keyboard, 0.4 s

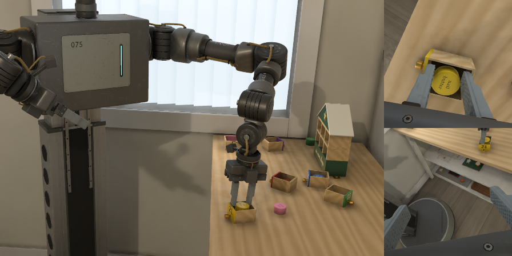R -281 364 1117, 60 62 51, 64 1 -77, 110. L 169 642 1247, -7 100 -1, 96 7 28, 37. Base. Camera 693, 1 32 95, 100 -4 0

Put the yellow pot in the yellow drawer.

L> f14 i1 l4 x37
